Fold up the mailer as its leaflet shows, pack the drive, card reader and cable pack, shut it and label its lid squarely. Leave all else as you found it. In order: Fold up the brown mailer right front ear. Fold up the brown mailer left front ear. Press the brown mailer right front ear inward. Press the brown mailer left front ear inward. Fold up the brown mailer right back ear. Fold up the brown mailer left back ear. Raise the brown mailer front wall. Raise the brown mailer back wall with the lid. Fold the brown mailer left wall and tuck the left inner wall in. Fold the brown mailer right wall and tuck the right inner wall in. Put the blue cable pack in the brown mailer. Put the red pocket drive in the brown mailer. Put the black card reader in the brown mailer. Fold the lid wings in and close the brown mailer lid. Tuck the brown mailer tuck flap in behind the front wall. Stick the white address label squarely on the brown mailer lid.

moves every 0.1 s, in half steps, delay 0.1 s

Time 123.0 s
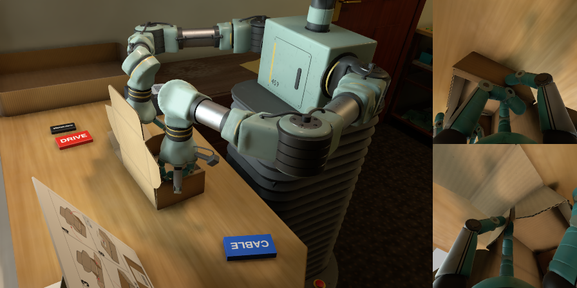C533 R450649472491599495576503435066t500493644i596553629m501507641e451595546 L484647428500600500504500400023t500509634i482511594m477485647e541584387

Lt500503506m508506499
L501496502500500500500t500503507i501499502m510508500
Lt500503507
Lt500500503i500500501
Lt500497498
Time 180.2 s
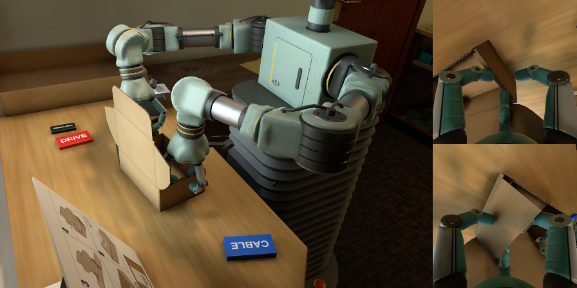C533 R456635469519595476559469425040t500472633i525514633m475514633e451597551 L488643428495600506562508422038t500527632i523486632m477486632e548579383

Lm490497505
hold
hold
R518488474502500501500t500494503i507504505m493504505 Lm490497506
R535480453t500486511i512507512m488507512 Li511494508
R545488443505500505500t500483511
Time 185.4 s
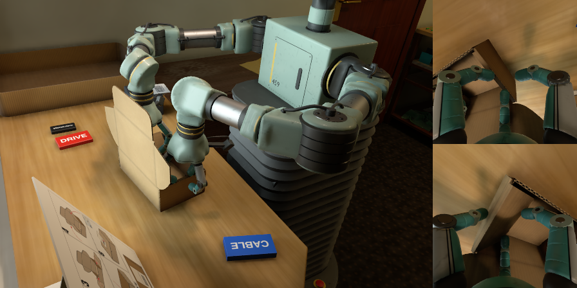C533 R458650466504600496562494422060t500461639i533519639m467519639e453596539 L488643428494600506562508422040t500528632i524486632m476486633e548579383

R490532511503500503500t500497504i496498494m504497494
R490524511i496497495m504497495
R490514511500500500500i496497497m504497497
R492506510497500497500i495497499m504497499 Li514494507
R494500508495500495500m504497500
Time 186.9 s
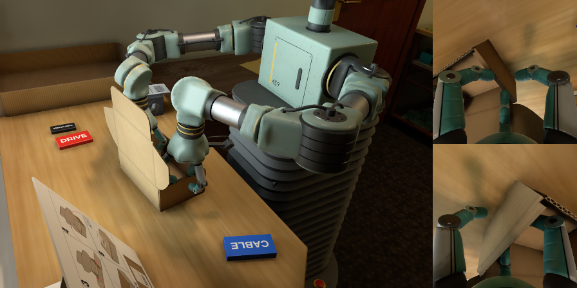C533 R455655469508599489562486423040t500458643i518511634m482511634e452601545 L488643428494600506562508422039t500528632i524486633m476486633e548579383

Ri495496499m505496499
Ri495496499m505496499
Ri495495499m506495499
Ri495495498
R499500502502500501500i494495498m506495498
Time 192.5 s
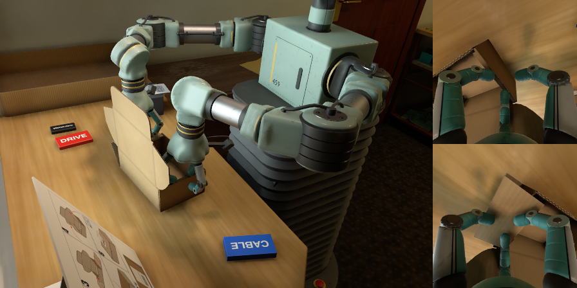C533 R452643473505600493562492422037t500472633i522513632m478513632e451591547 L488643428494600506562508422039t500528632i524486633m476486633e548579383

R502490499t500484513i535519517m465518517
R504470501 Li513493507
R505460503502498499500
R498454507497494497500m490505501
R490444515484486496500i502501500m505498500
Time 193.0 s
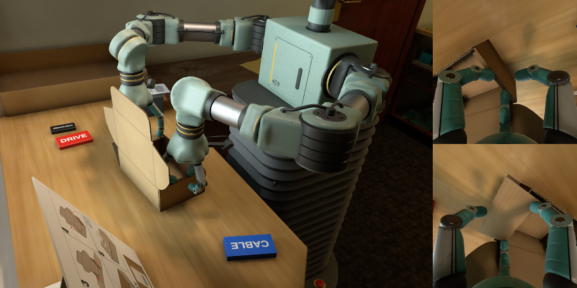C533 R452637473506600493563491423097t500457647i555531649m445530649e451587547 L488643428495600506562508422040t500528632i525486632m476486632e548579383

R477456531471476491500i488493499m509495499 Lm494499504
R469478546459466486500t500499500i485492498m513494498
R461496554450460482500i487493498m511495498 Lm494500504
R457502555447458479500
R455506556445456480500m504498499
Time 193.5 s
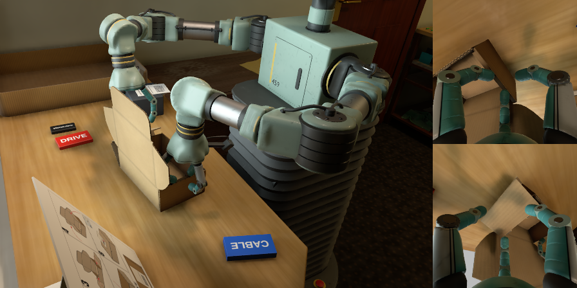C533 R446632480519594470576467443076t500455646i540523647m459524647e451592564 L488643428495600506562508422040t500528632i524486632m476486632e548579383

R458508553447458481500
R463508547452462484500
R469506537459470486500
R481504524473480491500
R490502511 Li512493508
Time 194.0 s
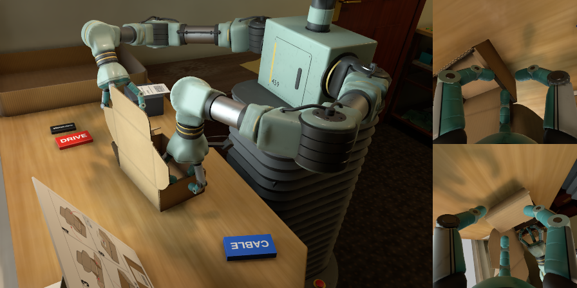C533 R439633489539578451580445476074t500455646i539522647m461523646e454600576 L488643428495600506562508422039t500528632i524486632m476486632e548579383

hold
hold
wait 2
Rt500511500i487493500m492504500
Ri491495503
Ri480489494 Li511493508
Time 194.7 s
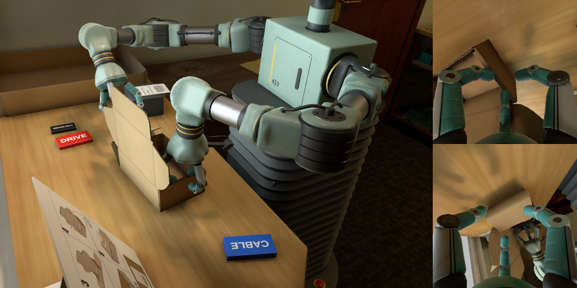C533 R439633489540576450580444479069t500460647i534520647m458524646e454601576 L488643428495600506562508422039t500528632i524487632m476487632e548579383

Ri480489493m497502500
Ri480489492 Lm494499504
Ri482489490 Li511492508
Ri483490488
Ri484490487 Lm494498504
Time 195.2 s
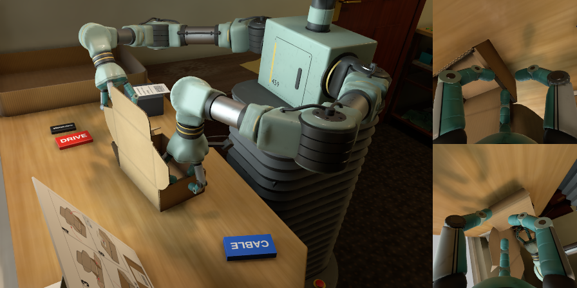C533 R439633489540576450580444479048t500466646i508505638m453527647e454601576 L488643428495600506562508422039t500528632i524487632m476487632e548579383

Ri485491486
Ri487492484
Ri488493483
Ri489494483
Ri493496485
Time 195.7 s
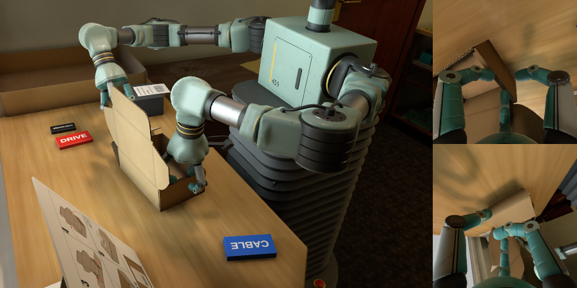C533 R439633489540576450580444479053t500466646i487492615m453527647e454601576 L488643428495600506562508422039t500528632i524486632m476486632e548579383

Ri496498488 Lm495498504
R502502499t500504498i499499490
R502522499490500492500t500506497i500500492
R505548497479500485500t500505497i501500493
R513576486469500475500t500504497
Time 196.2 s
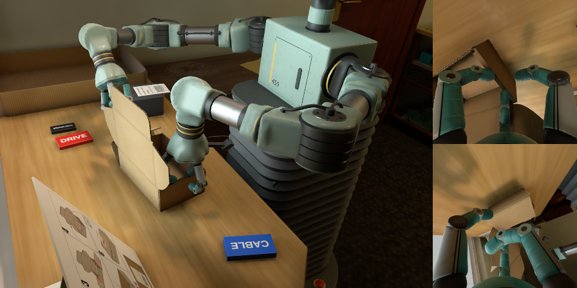C533 R439636489542573447579441482053t500471644i482489597m453527647e454604577 L488643428495600506562508422040t500528632i524486633m476486633e548579383

R524586473463500471500t500503497
R534570458469500475500t500503497
R540542450479502485500t500502497
R539508452492502494500
R533486460502502501500t500501499
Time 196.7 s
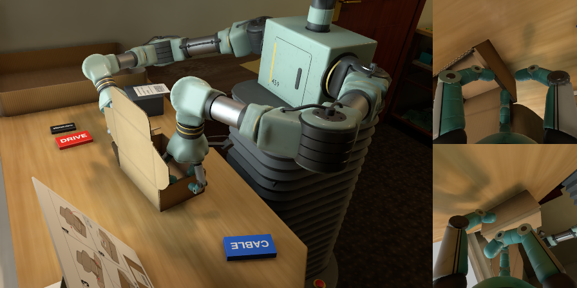C533 R444647482552556435569428493050t500475640i483489595m453527647e457618575 L488643428495600506562508422039t500528632i524486632m476486633e548579383

R528474466511500510500
R528470466518500514500
R528472466523500517500
R529478463524500520500t500502497
R531484461528500521500t500499497
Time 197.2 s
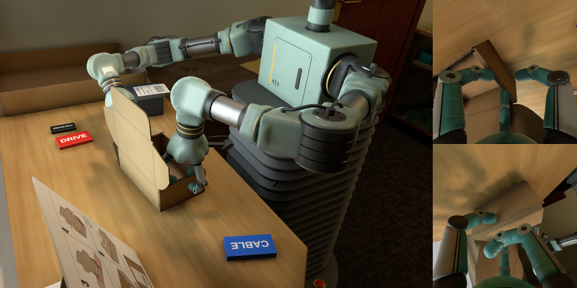C533 R450643475547565441574434486050t500475639i483489595m453527646e455613571 L488643428495600506562508422039t500528632i524486633m476486633e548579383

R531490463531500525500t500497497
R523500471537500529500t500496497 Lm496498504
R517510479540500533500t500499497
R511516487545500538500t500503496
R508516490550500539500t500509495
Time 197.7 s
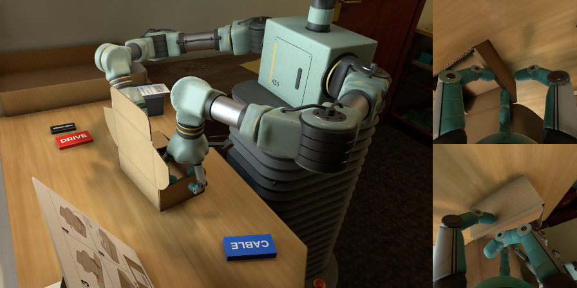C533 R454644470533585458585454473052t500472634i483489595m453527646e452603561 L488643428495600506562508422039t500528632i524486633m476486633e548579383

R505512495552500540500t500513493 Li511492508
R503510497552500540500t500515493
R502506499548500539500t500514494
R502504501542498534500t500510497
R504502501531498523500t500505500m500499500
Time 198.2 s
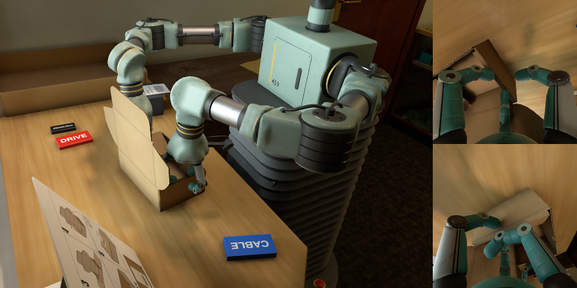C533 R453647470508599490592489463044t500484629i483489595m453528646e451589545 L488643428495600506562508422039t500528632i524487633m476487633e548579383

R504500499518498514500t500498504
Rt500490506m501498500
Rt500484508m501499501
Rt500480506
Rt500484503m501500501
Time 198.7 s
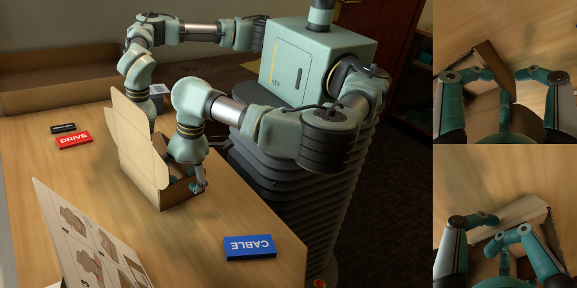C533 R454647470500600500593500463051t500474637i483489595m453526647e452586541 L488643428494600506562508422040t500528632i524486633m476486633e548579383

Rt500499501m501501500 Lm496499504
Rt500508500
R501500502t500511500m500502499
Rt500508499m500502498 Lm495500503
Li510493507
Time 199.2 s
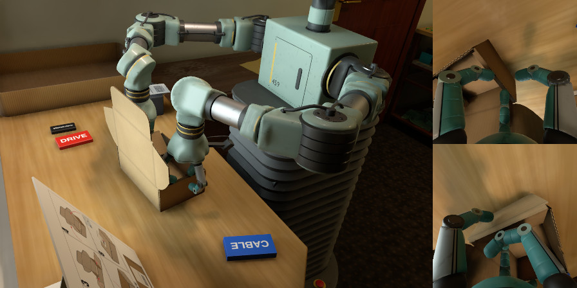C533 R454647470500600500593500463052t500473639i483489595m453528647e452586541 L488643428495600506562508422040t500528632i524486633m476486633e548579383

Rt500502500m499500499
Rm499498500
Rm499496501
Rm500495502
Rm501495503
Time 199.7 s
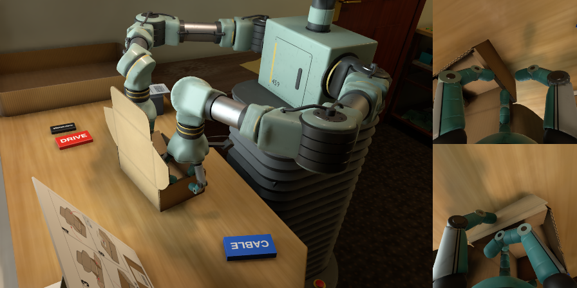C533 R454647471500600500593500463051t500476639i483489595m452527646e452586541 L488643428495600506562508422040t500528632i524486633m476486633e548579383

Rt500512499m500498502
Rt500514499m517491500 Li510494507m496500503
Rt500517497m518491499
Rt500514495
Rt500515491m510495499
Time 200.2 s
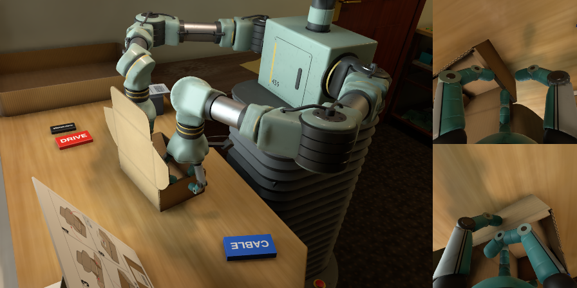C533 R453647471500600500593500463032t500488639i483489595m466519648e452586541 L488643428495600506562508422039t500528632i524486633m476486633e548579383

Rt500513492m509495499
Rt500510493m509495499
Rt500507494i499501501 Li510492507
Rt500505495i499502502
hold
